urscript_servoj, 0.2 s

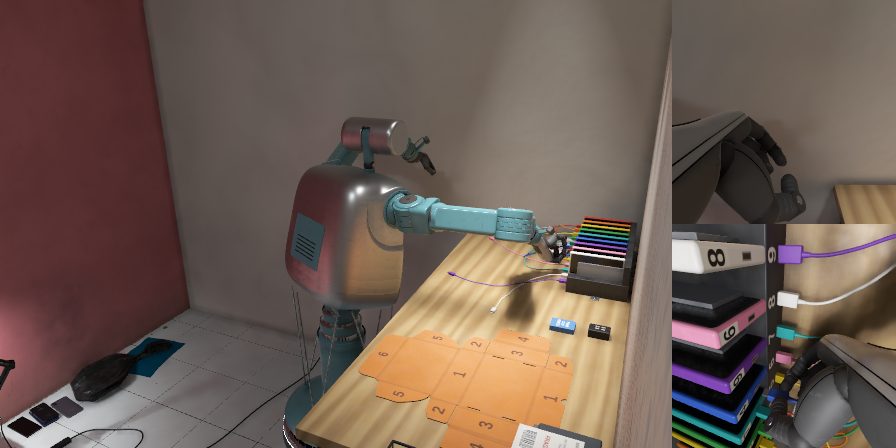R joints 119 70 -121 114 -150 48 83, 646 -401 83, 99 -15 -1, -1 1 -100, 2, tips 18 34 106, 19 57 108, 6 44 65. L joints 128 39 -85 130 -116 102 -32, 536 126 249, 47 -39 -79, -64 -76 0, 6, tips 18 -32 107, 18 -62 108, 6 -43 74. Torso joints 155. Base. Camera -859 -1448 804, 48 81 -34, 85 -52 -5
servoj([2.0759, 1.2210, -2.1157, 1.9840, -2.6214, 0.8423, 1.4482]) # right
rq_move(249) # right
set_thumb([0.018, 0.034, 0.106]) # right
set_index([0.019, 0.057, 0.108]) # right
set_middle([0.006, 0.044, 0.065]) # right
servoj([2.2282, 0.6828, -1.4840, 2.2720, -2.0287, 1.7840, -0.5560]) # left
rq_move(240) # left
set_thumb([0.018, -0.032, 0.107]) # left
set_index([0.018, -0.062, 0.108]) # left
set_middle([0.006, -0.043, 0.074]) # left
set_torso([0.155])
set_base([0.000, 0.000, 0.0000])

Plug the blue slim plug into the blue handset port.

servoj([2.1002, 1.2282, -2.1227, 1.9528, -2.5321, 0.7981, 1.3680]) # right
rq_move(254) # right
set_thumb([0.018, 0.036, 0.105]) # right
set_index([0.019, 0.054, 0.106]) # right
set_thumb([0.018, -0.032, 0.106]) # left
set_middle([0.006, -0.044, 0.075]) # left
set_base([0.000, 0.000, -0.0003])
